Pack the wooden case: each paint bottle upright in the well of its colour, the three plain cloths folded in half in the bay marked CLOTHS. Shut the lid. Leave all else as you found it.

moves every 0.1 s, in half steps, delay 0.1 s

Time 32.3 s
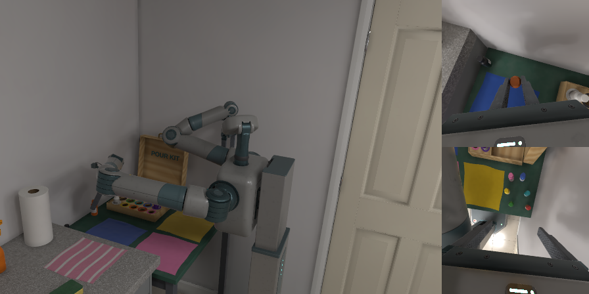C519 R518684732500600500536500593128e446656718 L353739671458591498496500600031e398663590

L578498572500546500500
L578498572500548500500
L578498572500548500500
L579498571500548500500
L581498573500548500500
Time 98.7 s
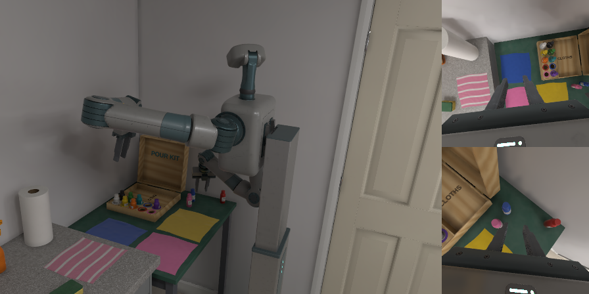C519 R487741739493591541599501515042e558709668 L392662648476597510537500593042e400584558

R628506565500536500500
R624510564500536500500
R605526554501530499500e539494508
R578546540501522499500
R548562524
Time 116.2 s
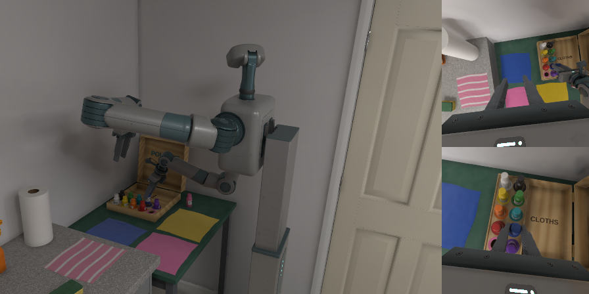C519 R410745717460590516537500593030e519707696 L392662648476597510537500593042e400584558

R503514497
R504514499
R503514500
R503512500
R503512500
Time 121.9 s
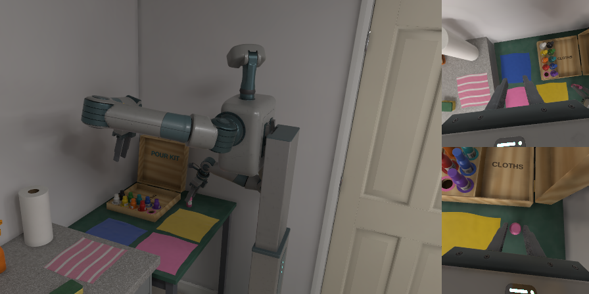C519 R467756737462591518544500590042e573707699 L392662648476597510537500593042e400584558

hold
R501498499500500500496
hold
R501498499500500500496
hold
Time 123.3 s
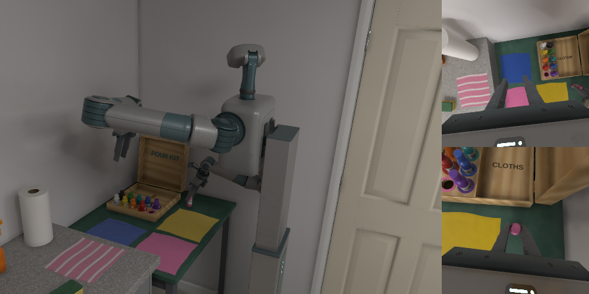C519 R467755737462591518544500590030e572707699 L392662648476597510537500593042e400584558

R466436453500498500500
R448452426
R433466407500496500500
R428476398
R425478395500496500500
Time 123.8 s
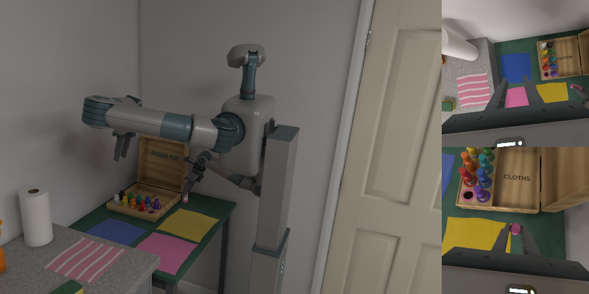C519 R460744728462591518543500590030e564709696 L392662648476597510537500593042e400584558

R425480395
R421482399499496501500
R413482406499494501500
R401484422499494501500
R391484441500494503500
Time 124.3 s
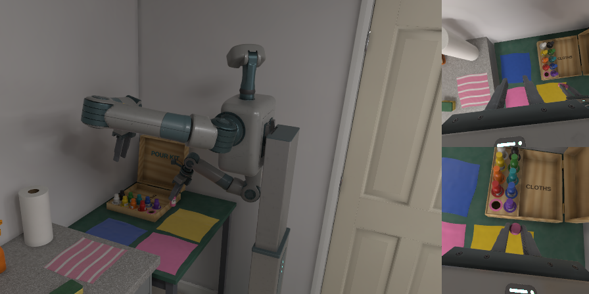C519 R444741707462591517541500591030e548711685 L392662648476597510537500593042e400584558

R387488464500494503500
R395492481500494503500
R414504494499494501500
R439518498
R466528501
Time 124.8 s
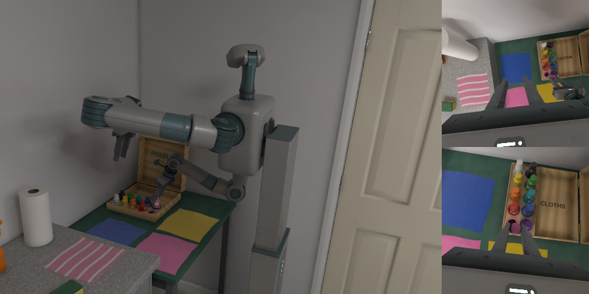C519 R423739699461591515537500593030e529709682 L392662648476597510537500593042e400584558

R484530501
hold
R501510501
R503504500
hold
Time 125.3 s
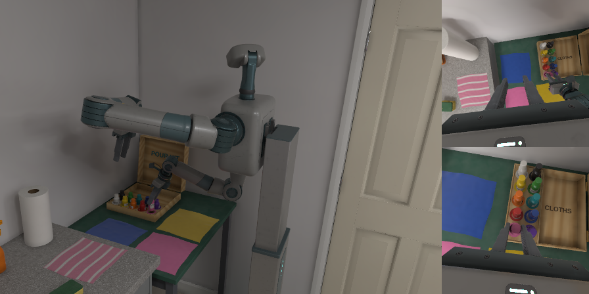C519 R418744699460591515537501593030e526709682 L392662648476597510537500593042e400584558

hold
hold
hold
R503502500
R501508501
R501512501
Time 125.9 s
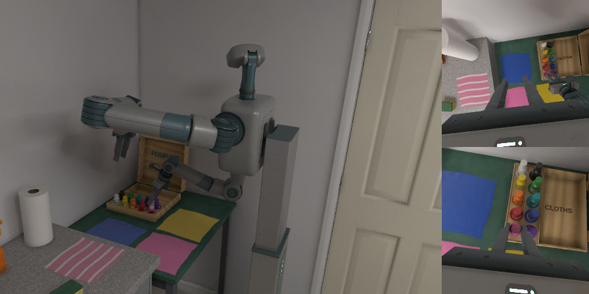C519 R418745699460591515537501593030e526709682 L392662648476597510537500593042e400584558

R501514501
R503512500
R503514500
R503514500
R501514501
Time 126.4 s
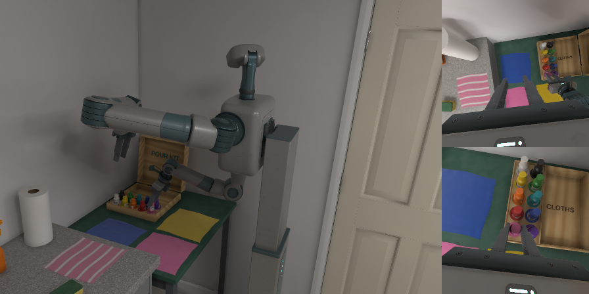C519 R418748699460591515537501593030e527709682 L392662648476597510537500593042e400584558

R501514501
R503514503
R504514502
R503514500
R503512500
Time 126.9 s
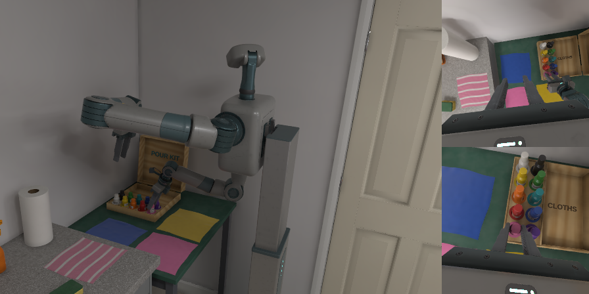C519 R418751700460591515536501593030e528709682 L392662648476597510537500593042e400584558

R503512500
R503514500
R503514500
R503510500
hold
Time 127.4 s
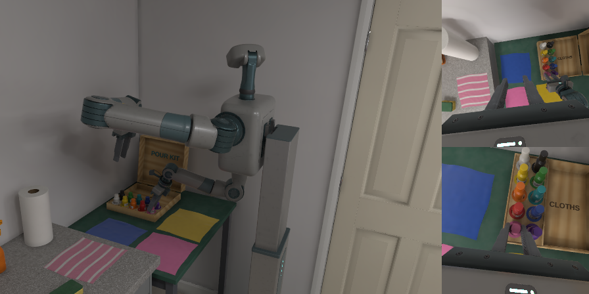C519 R418754699460591515536501593030e528709682 L392662648476597510537500593042e400584558

R503502500
hold
R503502500501500499500
R501498501500500500500
hold
hold
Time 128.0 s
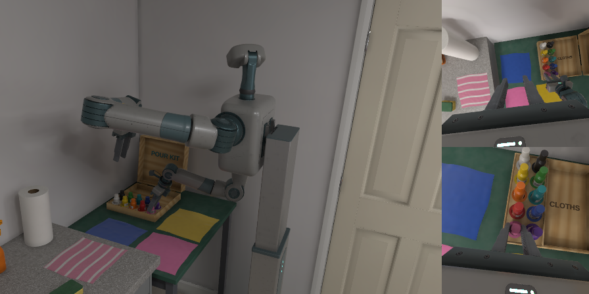C519 R418754699460591515536501593030e528709682 L392662648476597510537500593042e400584558

hold
R503498500
hold
R503498500500500500512
hold
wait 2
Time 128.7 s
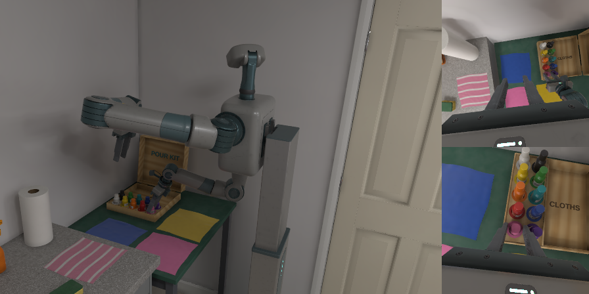C519 R418754700460591515536501593042e529709682 L392662648476597510537500593042e400584558

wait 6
R504484502 L510514502500498500500
R503464500 L517532501499496499500
R503438500 L528558502499494496500
R506422498501498499500 L537578502499492493500
R528428478500494494500 L545600503498490491500
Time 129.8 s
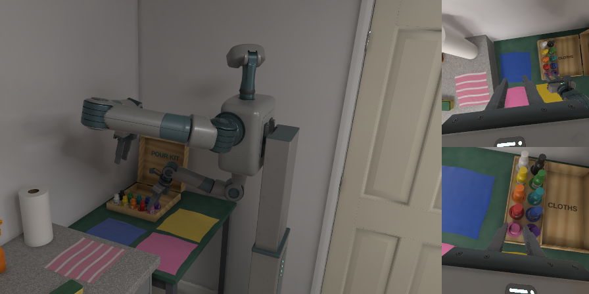C519 R418750700460591515537501593042e528709682 L393667648476597509535500594042e399586559

R552444453498488489500 L552616502498488491500
R579470429495484483500 L557624500496486490500e491578538
R593490418494482478500 L558628502499486490500e492582534
R603506411494480476500 L558628502499486490500
R604516410494482476500 L558630502499486490500
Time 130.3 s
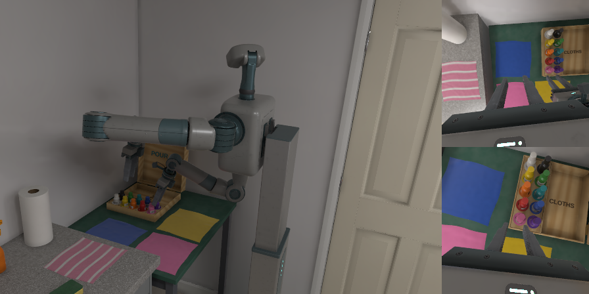C519 R428740691466594511529499596042e530710679 L403689649482598506527500596042e397600565

R606522411496482477500 L558630502498486489500
R606524414496484477500 L558628502498486489500
R606526414495484480500 L558628502498486489500
R606528414495484480500 L558628502499486490500
R606530414497484479500 L556628503499486490500e518594529
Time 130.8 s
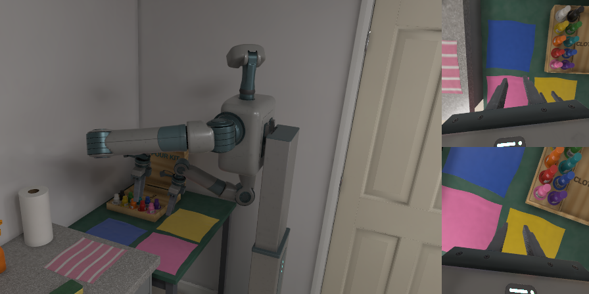C519 R449744673480598505518499598042e541710672 L413715649489599503517499598042e398618571

R604528415497486479500 L556628503498486491500
R600528419497486479500 L554622503498486491500
R591524427497488481500 L549612501498488491500
R577520436497490484500 L544594501499490493500
R565516447496492487500 L537578499499490493500
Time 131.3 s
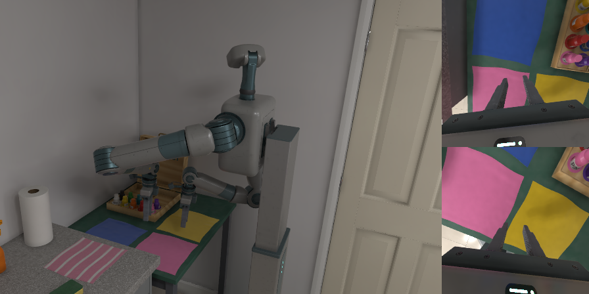C519 R468750657493600502508498600042e554709665 L424740650496600500508500600042e402637577

R550512460498494491500 L528560502
R537510470499494493500 L521544503500494497500
R524506482 L515526502
L508512500
hold
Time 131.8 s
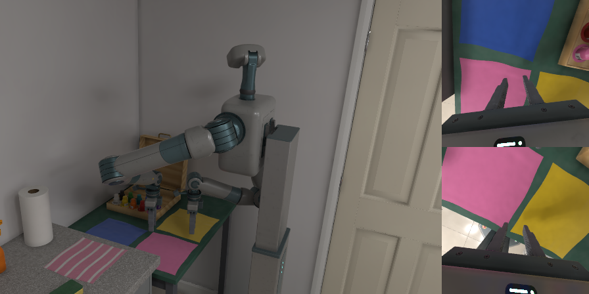C519 R478753649500600501503499600042e559708662 L429752650499600500503500600042e405646579

hold
hold
Re494502514
Re490506531
hold
Re491506526
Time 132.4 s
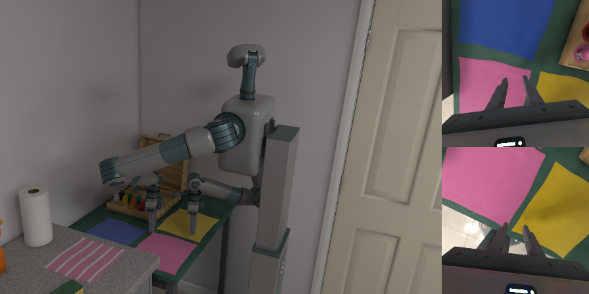C519 R479753648500600501502499600042e559708663 L429753650499600500503500600042e406646579

hold
hold
hold
hold
B500500497
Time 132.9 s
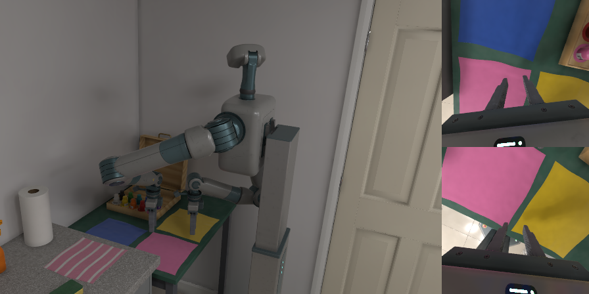C519 R479753649500600501503499600042e558708667 L429753650499600500503500600042e406646579

B501499487
B502498472
B504496456
B505495443
B505494435
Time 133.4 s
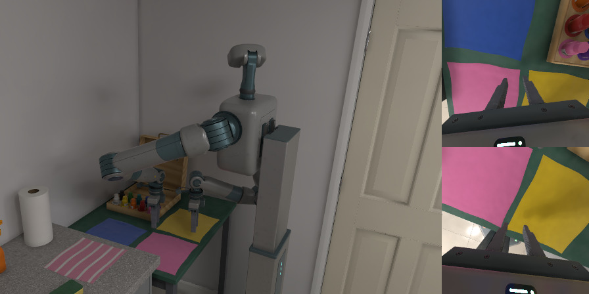C519 R481753656500600501512499599042e561708666 L432753662499600500513500599042e402646590

B505494431
L504498499500500500500 B505494432
B505494437
B504495447
B503497460
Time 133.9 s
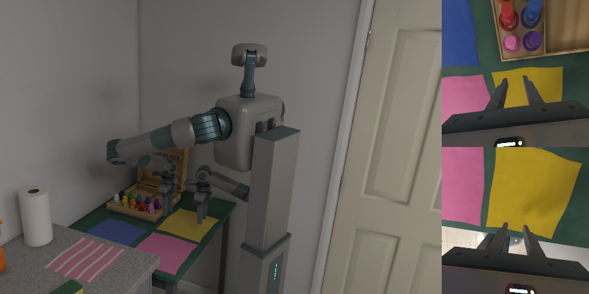C519 R489753674500600501536499593042e570708664 L443753692499600500536500593042e397646630

B502498476
hold
hold
hold
hold
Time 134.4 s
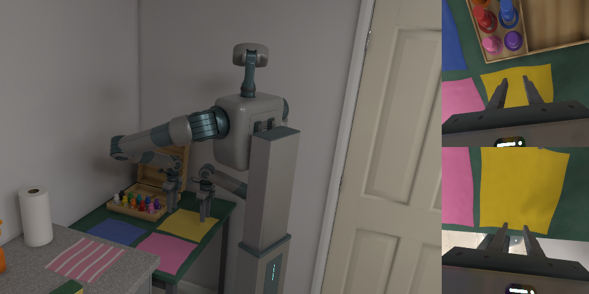C519 R492753678500600501542499591042e572708663 L447753698499600500542500591042e397646642

L501498501
hold
hold
hold
R501510499 L501508499
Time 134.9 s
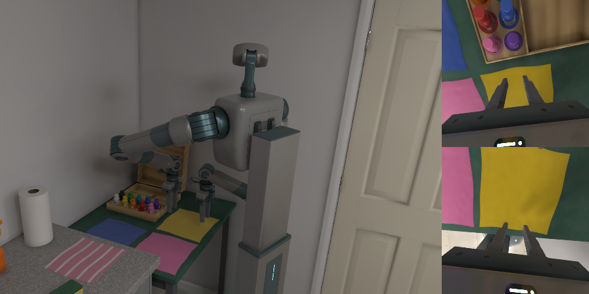C519 R492753678500600501542499591042e572708663 L447753698500600500542500591042e397646642

R501522499 L501522499
R503538500 L504538499
R503548500 L504550499
R503552500 L504552499
R503548500499500501500 L504548499
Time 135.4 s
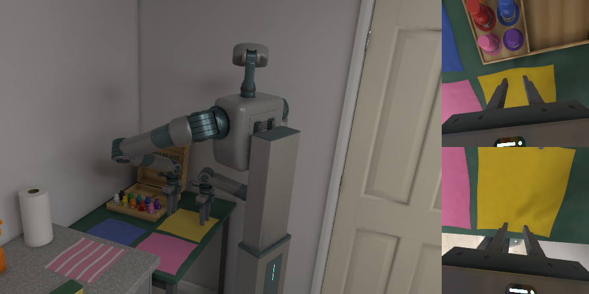C519 R492759678501600501542499591042e573708664 L447759698500600500542500591042e399649642

R503538500 L504538499
R503528500 L501528499500498500500
R501518499 L501518499
hold
R501502499
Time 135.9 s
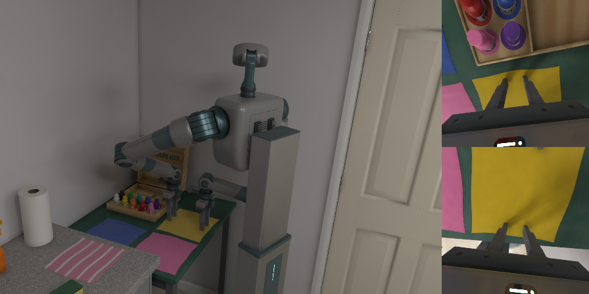C519 R492766678500600500541500591042e575709664 L447766698500600500541500591042e401654643

hold
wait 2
R503502500 L501500499
R503504500 L501504499
R501506499
R501506499 L503504500
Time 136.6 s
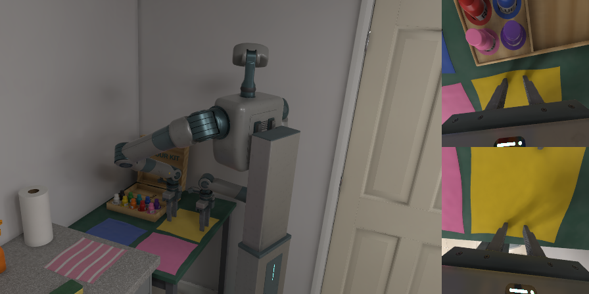C519 R492767678500600500541500591042e575709664 L447767698500600500541500591042e402655642

hold
hold
hold
L501502499
hold
hold
R501504499
L501504499
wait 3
R501504499500498500497 L503504500500500500497
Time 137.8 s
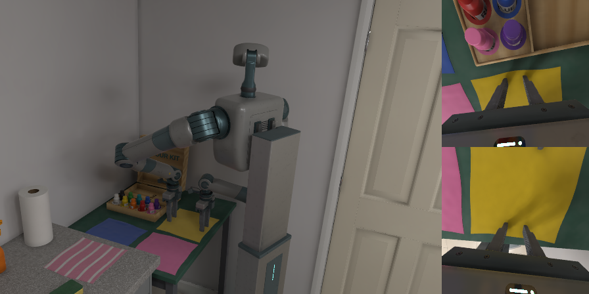C519 R492767678500600500542500591042e575709664 L447767698500600500541500591042e402655642

hold
R503502500500500500497 L501502499500500500497
hold
R501504501500500500497 L501504499500500500497
hold
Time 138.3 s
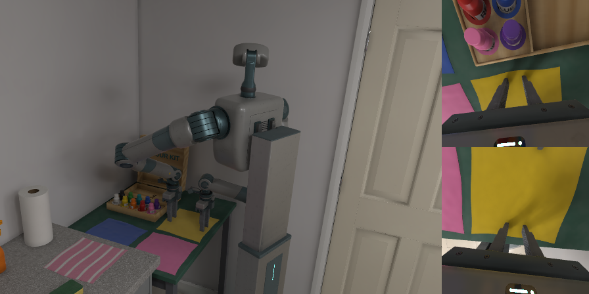C519 R492767678500600500541500591035e575709664 L447767698500600500541500591035e402655642

R503504500501500501497 L501502499500500500497
hold
R503504500500500500497 L501504499500500500497
R503504500500500500500
R503504500500500500497 L501504499500500500497
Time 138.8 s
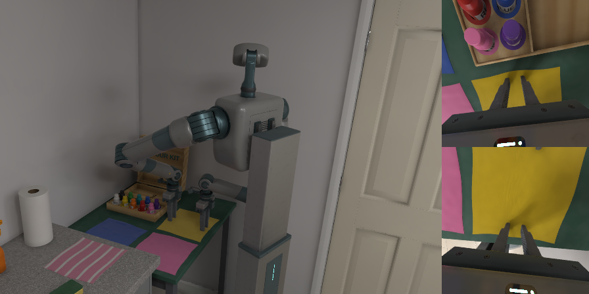C519 R492767678500600500541500591031e575709664 L447767698500600500541500591031e402655642

L501502499
R503504500500500500497 L501502499500500500497
L501504499
R503504500500500500497 L501504499500500500497
hold
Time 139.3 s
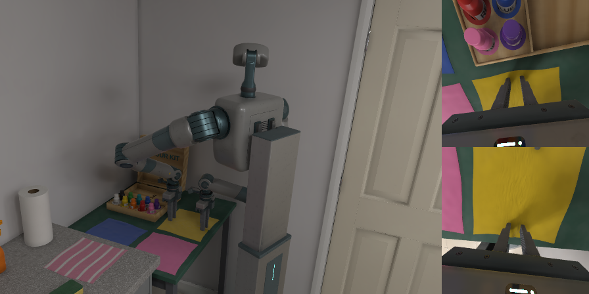C519 R492767678500600500541500591024e575709664 L447767698500600500541500591024e402655643

R503504500500500500497 L501502499500500500497
hold
R503504500500500500497 L501504499500500500497
hold
R501504499500500500497 L501504499500500500497
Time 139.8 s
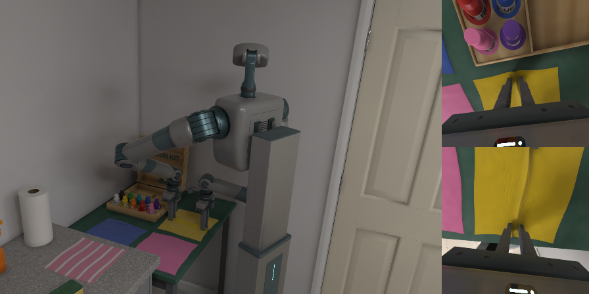C519 R492767678500600500541500591020e575709665 L447767698500600500541500591020e402655643

hold
R501504499500500500497 L501502499500500500497
hold
R503504500500500500497 L501504499500500500497
hold
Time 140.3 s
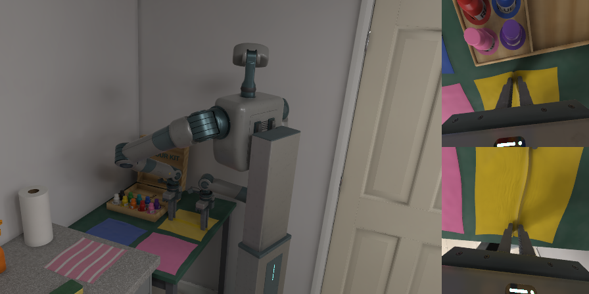C519 R492767678500600500541500591014e575709664 L447767698500600500541500591013e402655643

R503504500500500500497 L500504497500500500497
hold
R503504500500500500497 L500502497500500500497
hold
R503504500500500500497 L501504499500500500497
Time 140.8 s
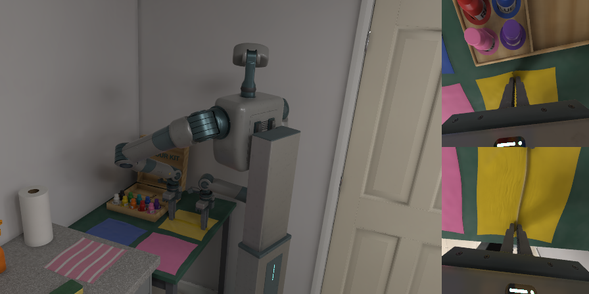C519 R492767678500600500541500591008e575709664 L447767698500600500541500591005e402655642

hold
hold
hold
hold
L501504499500500500507
R503506500
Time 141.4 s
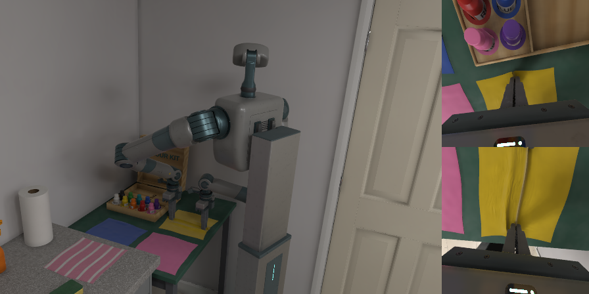C519 R492767678500600500541500591003e575709664 L447767698500600501541500591002e402655642

hold
R503504500 L501502499
hold
L501504499
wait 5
R503492500503500503497 L501490499499500501504
R501478501504500504500 L500476500500500503500
R500458503504500507500 L499456501502500506500
R499438501504498510504 L497436503504500510500
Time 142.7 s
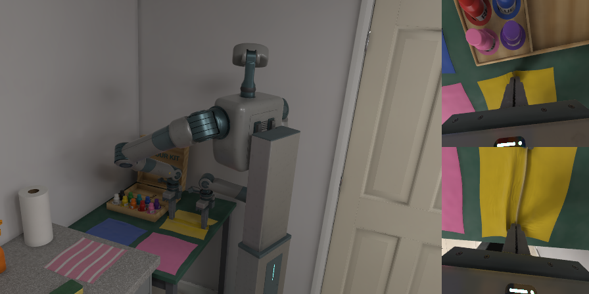C519 R492765679499600501541500591002e576709664 L447765699499600500541500591002e402655642

R499422501505498512500 L497420503506502513500
R498410504508498515500 L497410505506500516500
R497404511508500515500 L497404511508500515500
R496404522509500516500 L496404520509498516500
R496410538510498518500 L494408535510498518500
